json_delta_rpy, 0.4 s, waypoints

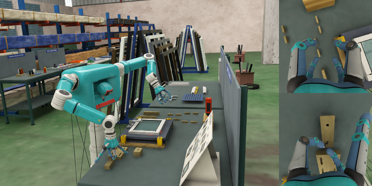R 478 -410 30, 0 0 -100, -86 51 1, 13, tips 0 -14 110, 94 0 110, 0 12 110, -92 0 112. L 442 340 177, 58 0 -82, 58 -70 41, 60, tips 0 37 123, 36 0 123, 0 -37 123, -37 0 123. Base. Camera 1369 -1470 712, -53 82 -22, 84 53 -5

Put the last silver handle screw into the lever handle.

{"right": {"position": {"x": 0.9, "y": 0.2, "z": -7.8}, "rotation": {"roll": 0.0, "pitch": -0.1, "yaw": 0.2}, "grip": 0.08, "thumb": {"thumb_x": 0.0, "thumb_y": 0.6, "thumb_z": 1.6}, "index": {"index_x": 2.0, "index_y": 0.0, "index_z": -2.3}, "middle": {"middle_x": 0.0, "middle_y": 0.8, "middle_z": 2.0}, "ring": {"ring_x": -4.6, "ring_y": 0.0, "ring_z": -4.1}}, "left": {"position": {"x": 0.1, "y": 0.1, "z": 0.0}, "thumb": {"thumb_x": 0.0, "thumb_y": -0.2, "thumb_z": 0.0}, "index": {"index_x": 0.3, "index_y": 0.0, "index_z": 0.1}, "middle": {"middle_x": 0.0, "middle_y": 0.1, "middle_z": -0.1}, "ring": {"ring_x": -1.0, "ring_y": 0.0, "ring_z": 0.1}}, "base": {"forward": 0.1, "left": 0.0, "turn_left": 0.0}}
